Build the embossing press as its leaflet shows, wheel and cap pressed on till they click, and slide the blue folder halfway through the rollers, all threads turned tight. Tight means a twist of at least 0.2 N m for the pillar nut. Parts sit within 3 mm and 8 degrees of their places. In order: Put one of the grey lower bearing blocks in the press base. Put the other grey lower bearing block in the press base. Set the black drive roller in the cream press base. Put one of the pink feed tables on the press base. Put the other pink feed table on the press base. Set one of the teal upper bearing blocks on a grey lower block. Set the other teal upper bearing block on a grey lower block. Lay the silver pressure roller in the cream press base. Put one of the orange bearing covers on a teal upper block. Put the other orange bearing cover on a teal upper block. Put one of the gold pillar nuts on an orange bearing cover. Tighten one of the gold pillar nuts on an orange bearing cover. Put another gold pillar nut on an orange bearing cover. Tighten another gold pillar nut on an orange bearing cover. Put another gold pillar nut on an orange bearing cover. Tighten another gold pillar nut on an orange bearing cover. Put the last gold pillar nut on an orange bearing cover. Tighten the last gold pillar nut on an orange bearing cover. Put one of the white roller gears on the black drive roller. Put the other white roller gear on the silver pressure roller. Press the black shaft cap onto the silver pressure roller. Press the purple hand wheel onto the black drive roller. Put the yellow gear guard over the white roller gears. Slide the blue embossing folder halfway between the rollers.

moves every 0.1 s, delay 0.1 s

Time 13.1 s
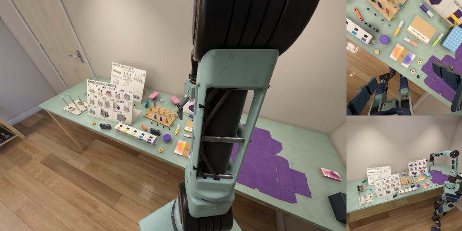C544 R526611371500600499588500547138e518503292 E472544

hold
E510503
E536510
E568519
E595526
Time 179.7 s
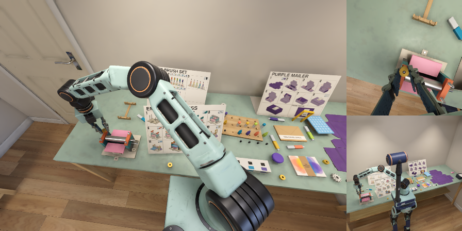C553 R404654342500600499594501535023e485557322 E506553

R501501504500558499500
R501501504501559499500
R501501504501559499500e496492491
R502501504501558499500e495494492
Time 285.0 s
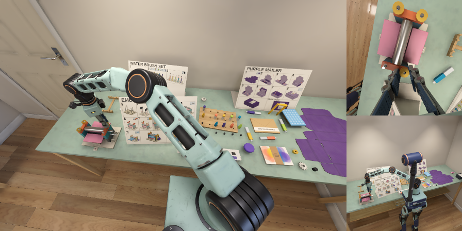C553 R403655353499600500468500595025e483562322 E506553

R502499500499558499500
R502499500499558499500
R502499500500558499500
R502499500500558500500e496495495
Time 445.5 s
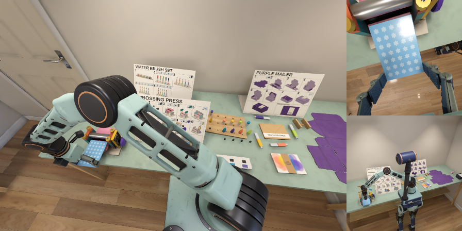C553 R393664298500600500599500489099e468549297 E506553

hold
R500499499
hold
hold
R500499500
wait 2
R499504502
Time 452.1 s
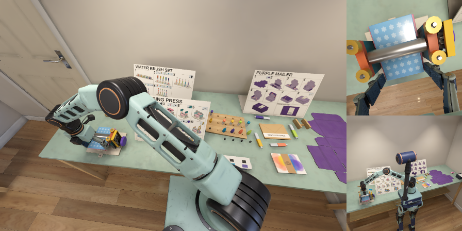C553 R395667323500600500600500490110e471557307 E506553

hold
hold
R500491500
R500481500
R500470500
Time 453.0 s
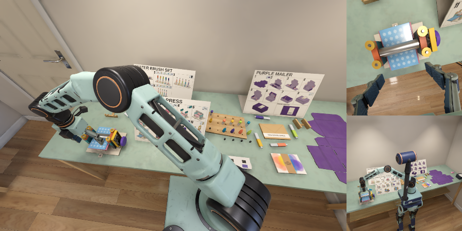C553 R395649322500600501600500490110e474547305 E506553

R497467479
R497475479
R498484484
R500492493e502497500
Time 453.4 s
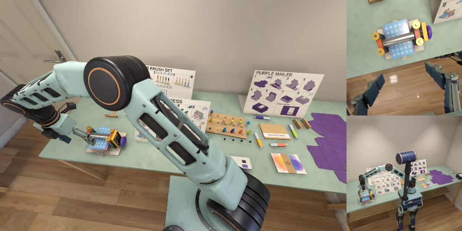C553 R393636314500600501600500490110e476539301 E506553

R500498498
hold
hold
hold
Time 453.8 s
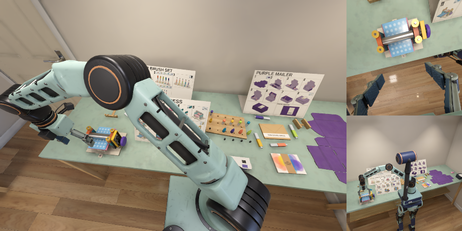C553 R394635313500600501600500490110e477539300 E506553

hold
hold
hold
hold
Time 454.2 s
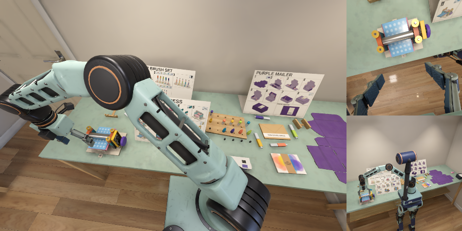C553 R394635313500600500600500490110e476539300 E506553

hold
hold
hold
hold
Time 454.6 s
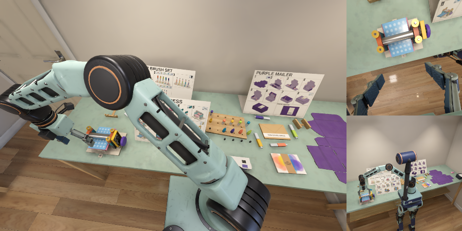C553 R394635313500600500600500490110e476539300 E506553

done
